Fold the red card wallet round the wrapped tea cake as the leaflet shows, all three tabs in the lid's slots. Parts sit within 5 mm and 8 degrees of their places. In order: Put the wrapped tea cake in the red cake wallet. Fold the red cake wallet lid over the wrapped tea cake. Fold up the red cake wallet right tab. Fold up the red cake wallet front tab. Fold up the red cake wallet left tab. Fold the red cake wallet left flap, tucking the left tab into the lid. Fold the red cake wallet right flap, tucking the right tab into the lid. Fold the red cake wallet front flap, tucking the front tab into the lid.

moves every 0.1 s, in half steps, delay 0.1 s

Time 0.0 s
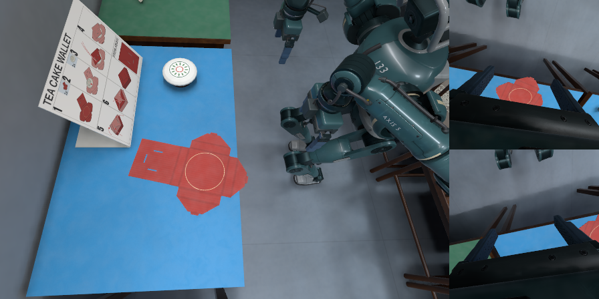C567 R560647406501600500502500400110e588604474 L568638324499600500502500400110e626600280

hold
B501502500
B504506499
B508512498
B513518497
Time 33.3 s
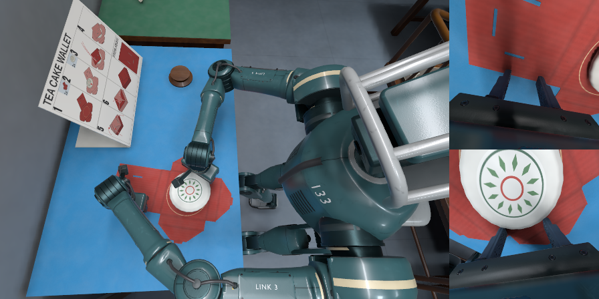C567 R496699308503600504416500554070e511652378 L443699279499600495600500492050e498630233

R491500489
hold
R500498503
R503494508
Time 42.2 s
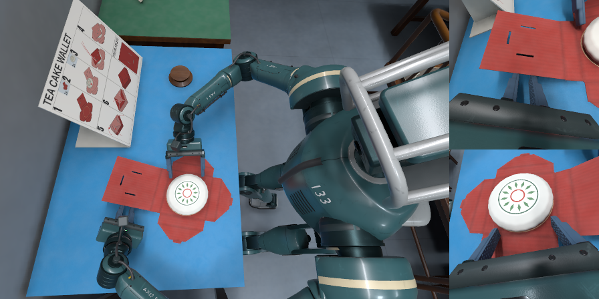C567 R484698307506569428400500492099e533662400 L437694280483561577586547481020e511652200

R501518501506500508500 L499458507506492500500
R500510500508502512504 L510472501
R497508506506514514500 L515478498
R498508511505524510500 L515478498
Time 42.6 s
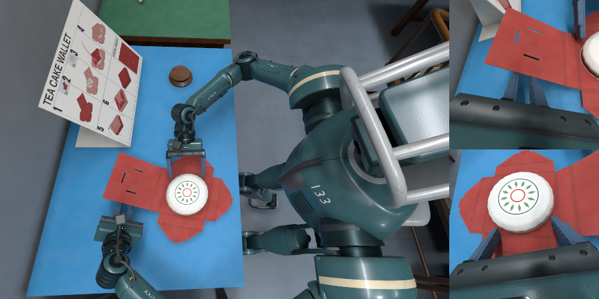C567 R484698307503570429400497493101e534662400 L437687281480559578587547487020e511650197

R498510517502532504500 L518478498
R498512517500530500500 L521482498501500501500
R499518513501520496500 L523484499500500503500
R499522507501508493500 L524482500
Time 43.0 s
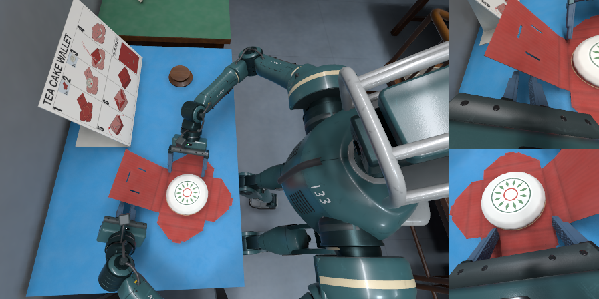C567 R483698309488570429401496513103e539661405 L441682280479559578587548487020e513648193

R500522503501502493500 L535480500500500503500e513482471
L547480500502500504500e520482464
L552484502
L554492506500502503500
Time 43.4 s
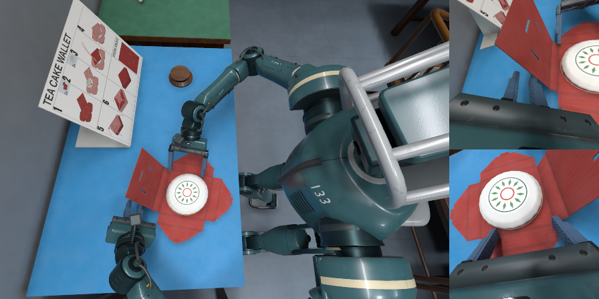C567 R483698310489569429401500516102e539661405 L448678280477558578586550488020e516644186

R500518503 L558502508502502504500
L565512506502500504500
L561522505499498499500
L550526508494498492500
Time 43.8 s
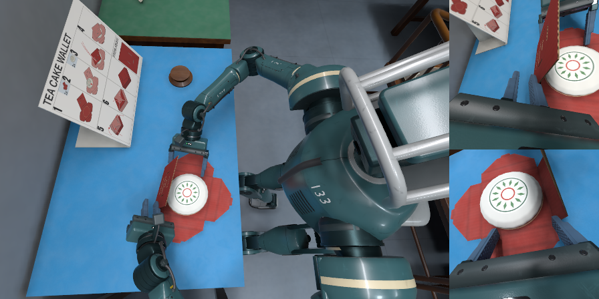C567 R483698310489569429401500516102e539661405 L461678281476557579584553488020e522643179

L540530510491498481500
L527526506488498475500
L521526503486496471500
L517528502486496468500
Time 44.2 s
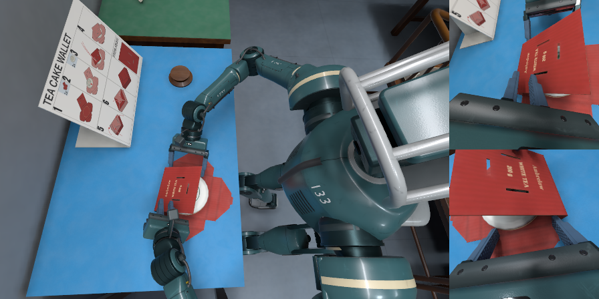C567 R483698310488569429401500516102e539661405 L470682282481563575589543487020e522642179

L516530501487498469500
L513530501488498472500
L507528501488498478500
L501522501491500483500
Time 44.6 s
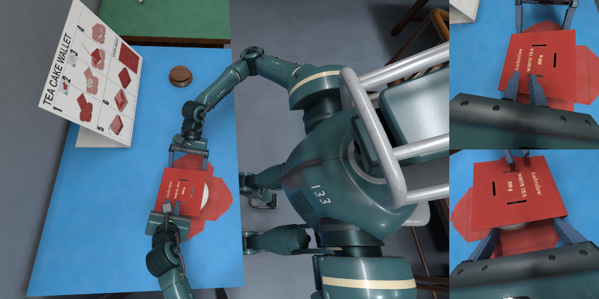C567 R483698310488569429401500516102e539661405 L473688282494573568597522486020e519642183

L500516500
L499510499
L497506500
hold
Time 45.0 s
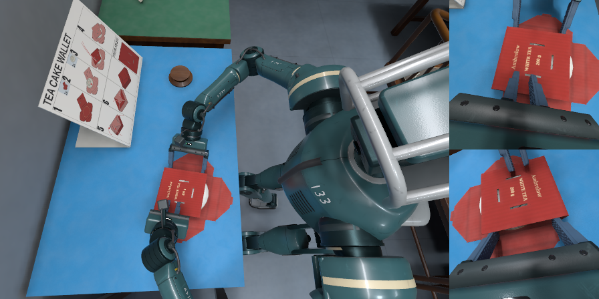C567 R483698310488569429401500516102e539661405 L474691282499576565598514485020e517642185

hold
hold
L492500503500498506514
L483496506500498511528
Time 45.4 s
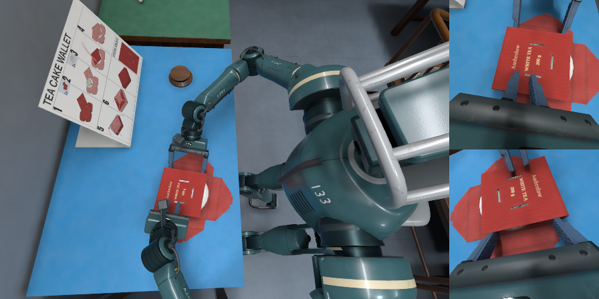C567 R483698310488569429401500516102e539661405 L474691282499576565598514485020e517642185

L478496507500498506500
L480498506500500494531e485490516
L480500504500500489500e484496520
L480500504498500490526e487498518
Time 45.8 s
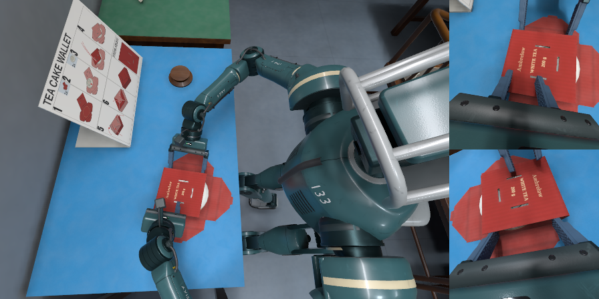C567 R483698310488569429401500516102e539661405 L470691283497576565598516486049e515641186

L483502503500500492500
L483502503498500493500
L487504502500500492500
L492504500498500490500
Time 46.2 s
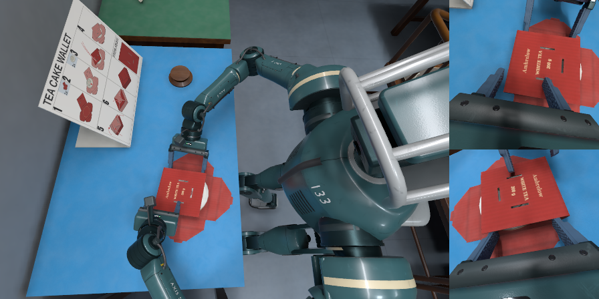C567 R483698310488569429401500516103e539661405 L467690284502576565599509486075e513641190

L496510499496500480500
L497514500495500470500
L497516500494500465503
L497512500496500466493
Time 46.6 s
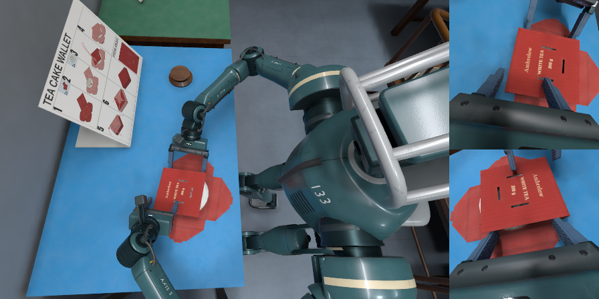C567 R483698310488569429401500516102e539661405 L466692284513576563599495485075e510642195

L501506501
L506500500500498500485
L507498498500498511500
L508498500500500511494
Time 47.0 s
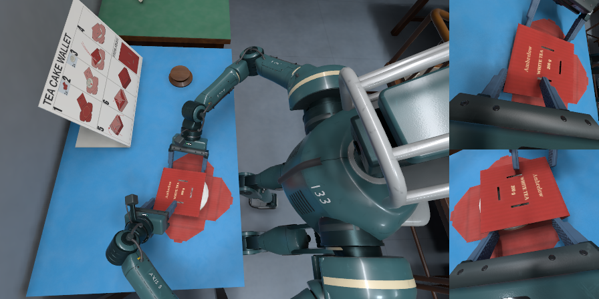C567 R483698310488569429401500516102e539661405 L466693284523575562597481486062e508643199

L507498498500500508500
L510500498500500506492
L510500498
L510502498500502503500
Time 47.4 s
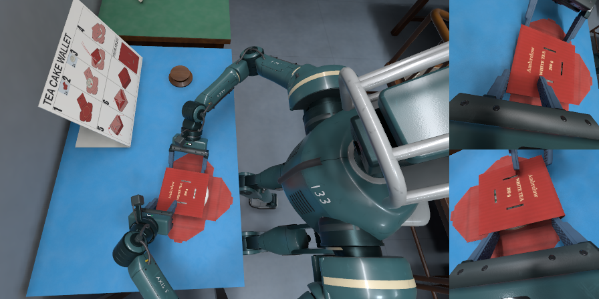C567 R483698310488569429401500516101e539661405 L468692284518576563598488487053e510642195

hold
hold
L503510500499502504500
L503518500500502508500
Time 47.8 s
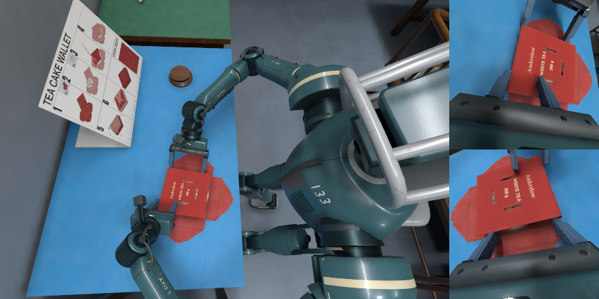C567 R483698310489569429401500516100e539661405 L469692284517576563598489486051e510642194

hold
L503520500
hold
hold
R497510503 L503518500
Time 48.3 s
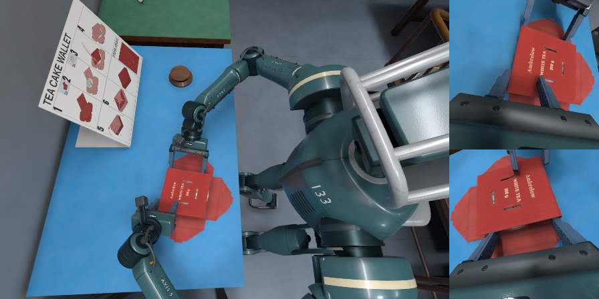C567 R483698310489569429401500516100e539661405 L469692283515576564599492486051e511643194

R499500507
R501486525 L503516500
R503474544507500498487
R505476548518500498500
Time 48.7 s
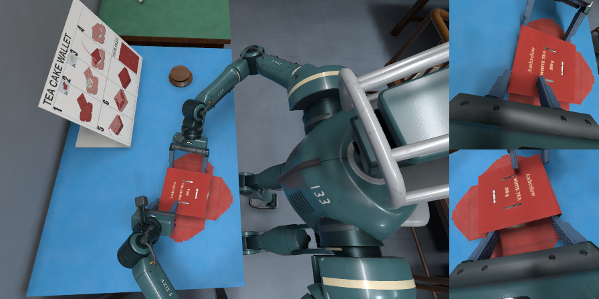C567 R484697312489570430401500516102e540661406 L469692284515576564599492486051e511643193

R510494536531500496472
R511504529537500493500
R510504531538500494475
R510504531538498494500
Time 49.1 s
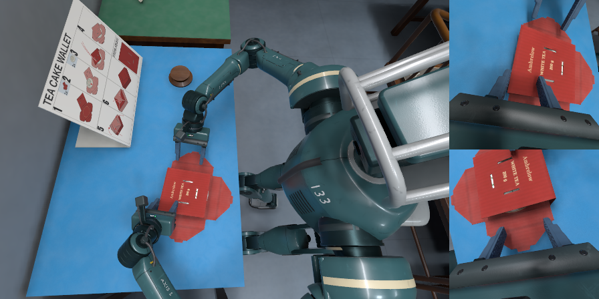C567 R486695320491584446401500516068e539655408 L469692284515576564599492486050e511643193

R510502531539498493478
R510502531539500493500
R510502531538500494479
R510502531538498494500
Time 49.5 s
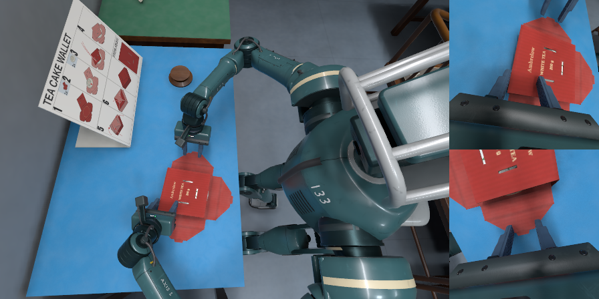C567 R488695327495596471401500515037e532652405 L469692284515576564599492486050e511643193

R510500531538498494478
R511500532538498494500
R510502531535500494500
R504512520524500495500
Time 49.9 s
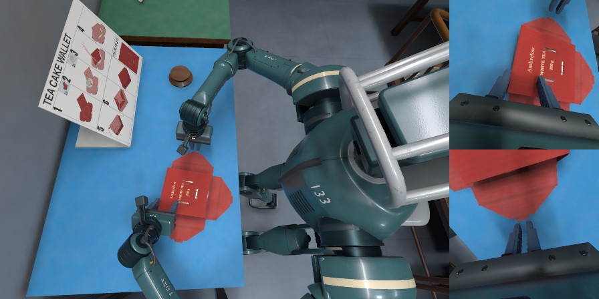C567 R490695333499600498401500513011e526649401 L469692284515576564599492486050e511643193

R502526507510500498500
R500532500
R500530500
R499518499
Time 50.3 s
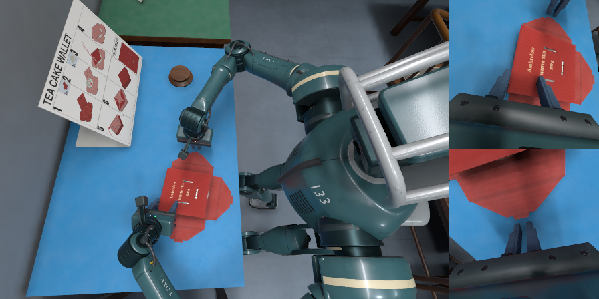C567 R491700335501600505401500514011e525650399 L469692284515576564599492486050e511643193

hold
hold
R500508494500502500500 L503518500
R502504489 L501520499
R499502483500502500500 L501522499
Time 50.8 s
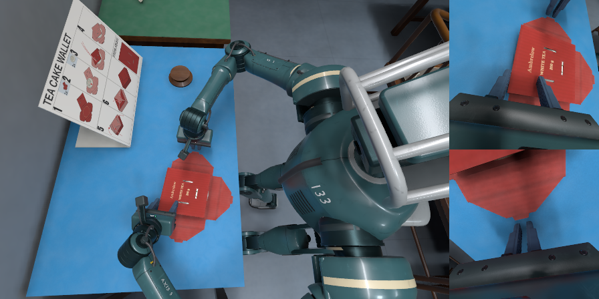C567 R491700335501600505401500514011e525651399 L469692284515576564599492486050e511643194

R498502485
R498502490
hold
hold
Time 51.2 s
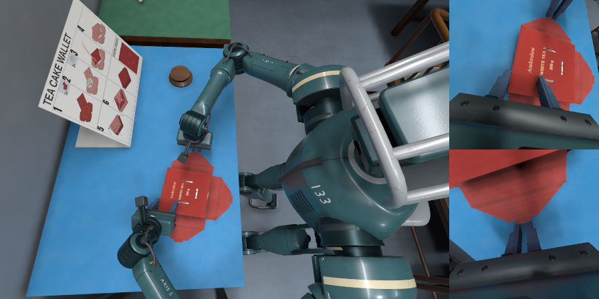C567 R491700333501600506401500515010e523651397 L469692284515575564599492486050e511643194

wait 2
R498498496501500499500
R497496494507500498500e484490485
R498494493517500497500e469478474
R498494493525500496500e459472462
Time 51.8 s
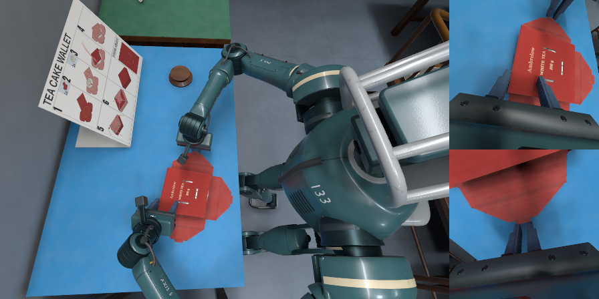C567 R491700333502599511401500515011e522650396 L469692284516575564599492486050e511643194

R499494499521500498500e468474470
R499498504513500498500
R499502504e494484500
R499508501e496484502
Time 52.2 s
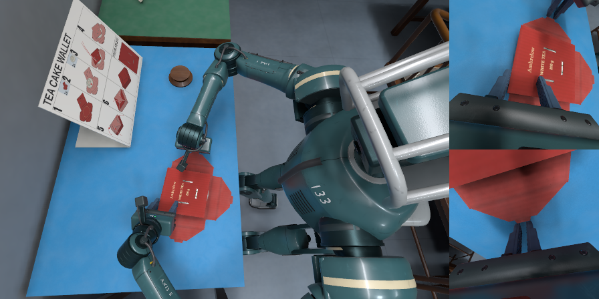C567 R491699333504597524401500515011e516646390 L469692284516575564599492486050e511643194

R497506494e494486497
R497504489e491488492
R497502489e491486492
Re493486493
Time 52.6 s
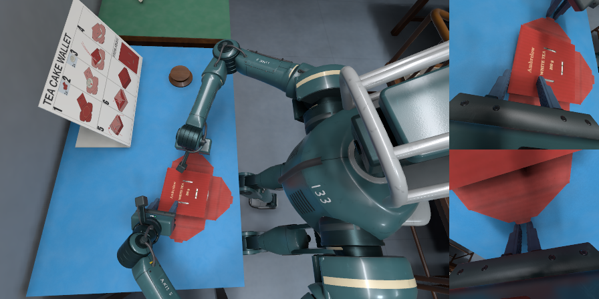C567 R491700333504597525401500515011e514643390 L469692284516575564599492486050e511643194

R498500490501500499500
R498498490506500500500
R498496490510500498500
R497496489513500498500e478484468
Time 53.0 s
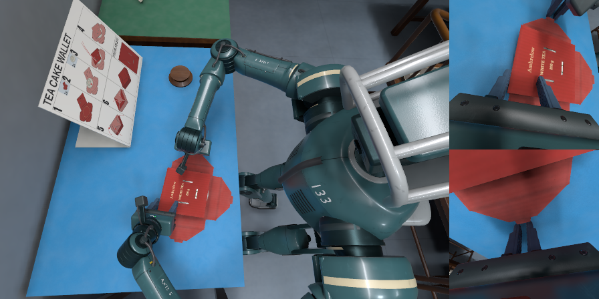C567 R491699332504596529401500515011e513640388 L469692284516575564599492486050e511643194

R498496490513500498500e478478468
R497496492510500498500e484480477
R497496494503500500500e493484490
R497498494493500502500e500482506
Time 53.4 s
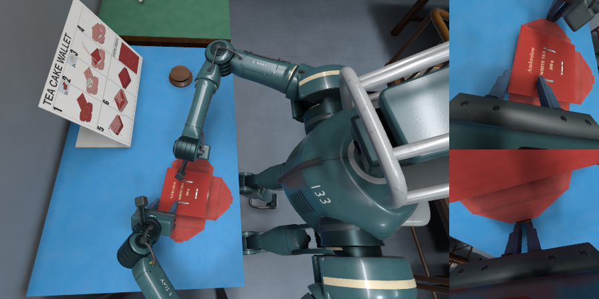C567 R491698331506593536401500515011e509637382 L469692284516575564599492486050e511643194

R500502494479500502500e515494531
R498506493466500504500
R497510494462500506500
R496512496462500506500
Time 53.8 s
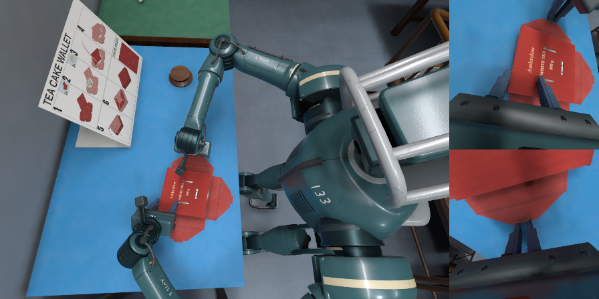C567 R490699330503598520401500515011e511636388 L469692284516575564599492486050e511643194

R497512497469500504500
R499510499479500502500
R500508500490500502500
hold
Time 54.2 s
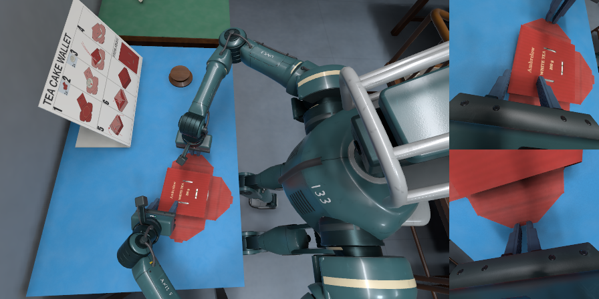C567 R490700329500600500401500515011e519638397 L469692284516575564599492486050e511643194

R500506500500500500500
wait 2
R500504500
R500496506
R502488510
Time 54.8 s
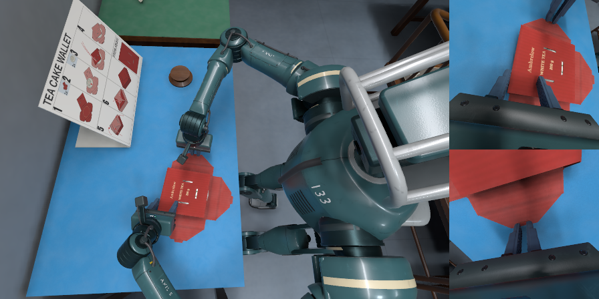C567 R490700329499600500401499515011e520638398 L469692284516575564599492486050e511643194

R502482515
R501484517
R499490513
hold
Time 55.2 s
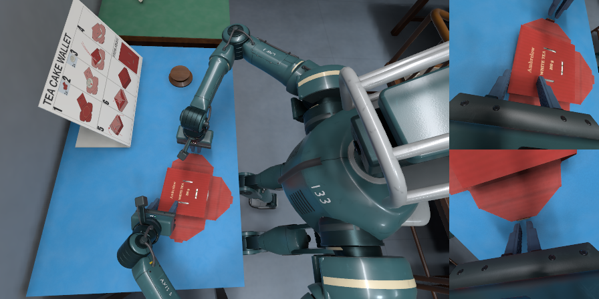C567 R491697332500600500401500515011e521636400 L469692284516575564599492486050e511643194

hold
hold
hold
hold
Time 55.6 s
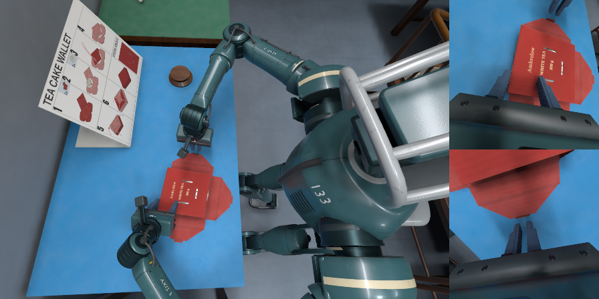C567 R491696332500600500401500515011e522636401 L469692284516575564599492486050e511643194

R517500488500516500500
R536500476500532497500
R544500470500538497500
R543500471501538499500
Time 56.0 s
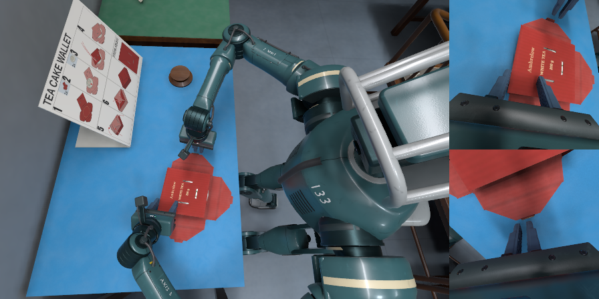C567 R494696330500600500403500526011e521637400 L469692284516575564599492486050e511643194

R543500471501540499500
R544500470501540499500
R544500470501540499500
R541500470500538497500e485504481
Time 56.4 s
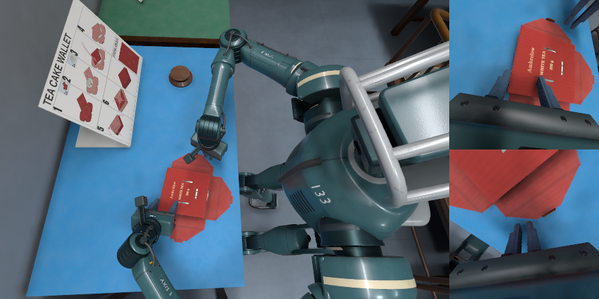C567 R504696324501600501415501552011e519639397 L469692284516575564599492486050e511643194

R538500467499538499500
R535500465500540500500
R534500460501540499500
R532500459500540497500
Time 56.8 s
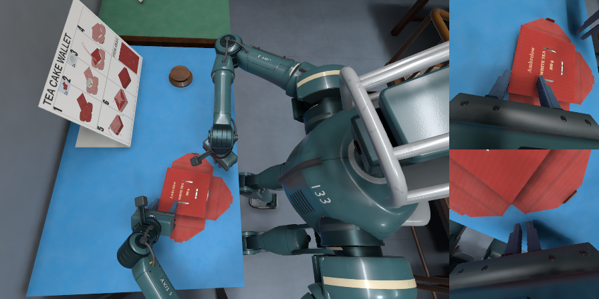C567 R512696317502600501433501574011e515640392 L469692284516575564599492486050e511643194

R531500458500540497500
R528500455500540497500
R525500452501538499500
R522500452501538499500
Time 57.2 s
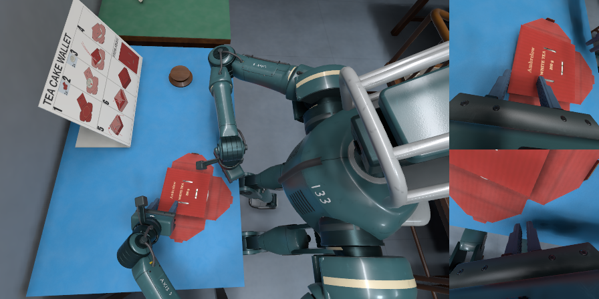C567 R519695308503600500456501590011e511644383 L469692284516575564599492486050e511643194

R521500448501540499500
R519502447500540497500
R519502447499540499500
R518500448500540500500
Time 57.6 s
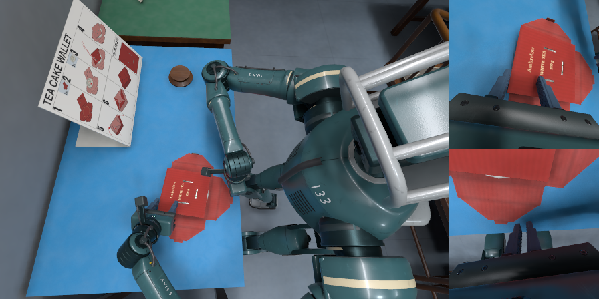C567 R524695298505600500483500599011e506648371 L469692284516575564599492486050e511643194

R518500448501538499500
R518502451501536499500
R512514470500524500500
R504526490
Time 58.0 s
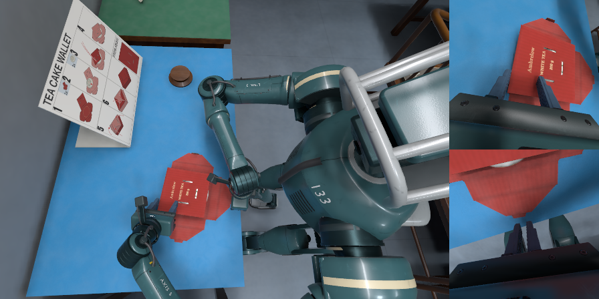C567 R528695287505600500511500599011e504651359 L469692284516575564599492486050e511643194

R499532499
R499530501
R499518501
hold
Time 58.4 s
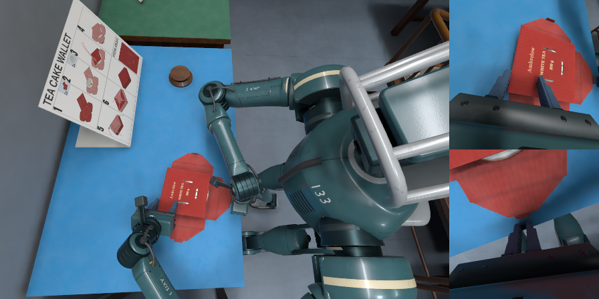C567 R528700286505600499515500599011e505654358 L469692284516575564599492486050e511643194

hold
R492508503
R486504506500498497500
R479502508
R479502505
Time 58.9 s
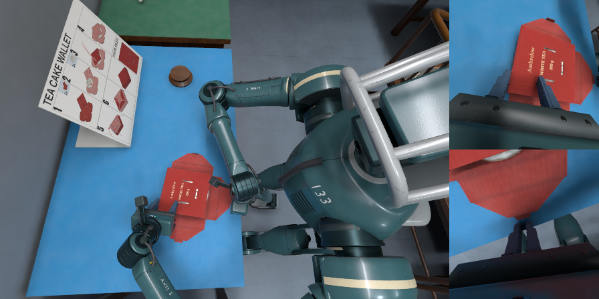C567 R528700286505600499515500599010e505653359 L469692284516575564599492486050e511643194

R487502502
hold
R490502502
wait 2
R493502502
R494502500
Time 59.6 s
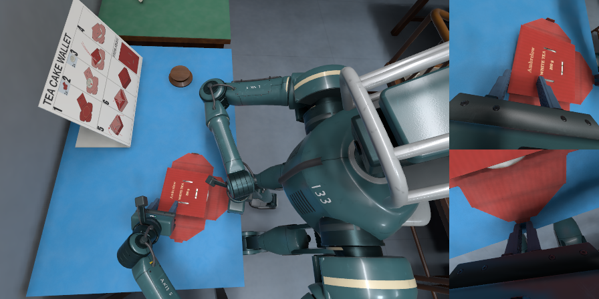C567 R526700287506600499514500599011e505653360 L469692284516575564599492486050e511643194

R494498500500502500500
R494494500498500493500
R492494500498500482500
R492494500496500475500
R497496500495502479500
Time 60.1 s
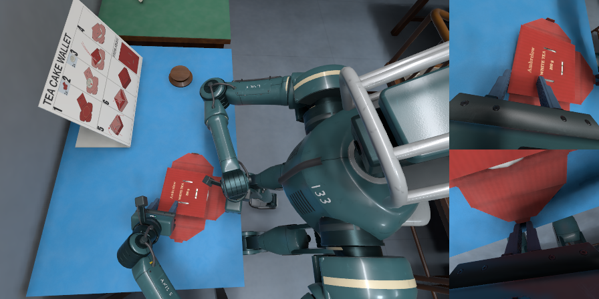C567 R526699287516599498514500599010e506654361 L469692284516575564599492486050e511643194

R503500500498502487500
R504504498500500494500
R501508499
R493508502
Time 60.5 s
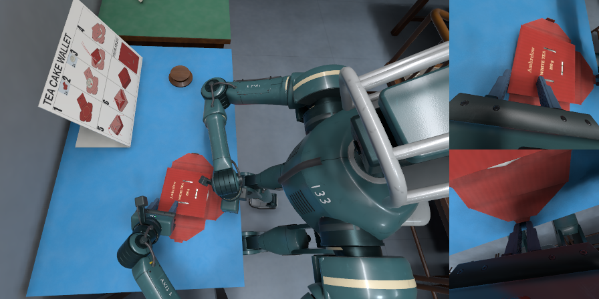C567 R527699286524597496515500599011e507655363 L469692284516575564599492486050e511643194

R487504502
R487502502
hold
R490500502499500499500
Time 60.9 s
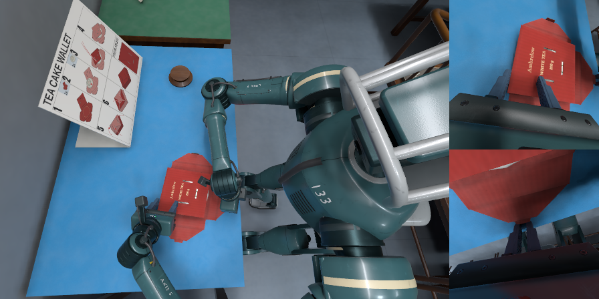C567 R526700286525597496514500599011e507655363 L469692284516575564599492486050e511643194

R487498502500502494500
R487494502500502489500
R487494502497502486500
R487494502498500487500
